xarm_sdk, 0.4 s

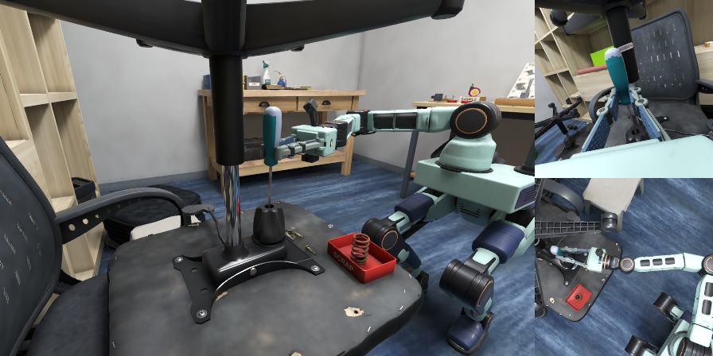R 696 -36 771, 92 40 1, 40 -92 2, 21. Base. Camera 942 390 886, -45 -83 -33, -88 47 0
arm.set_servo_cartesian([696.1, -35.8, 771.4, 73.0, -88.9, 130.6])
arm.set_gripper_position(131)
base.move(0.0, 0.0, 0.0)

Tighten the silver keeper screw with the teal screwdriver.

arm.set_servo_cartesian([696.1, -29.9, 769.3, 73.3, -88.9, 107.6])
arm.set_gripper_position(0)
base.move(-0.1, 0.0, 0.0)
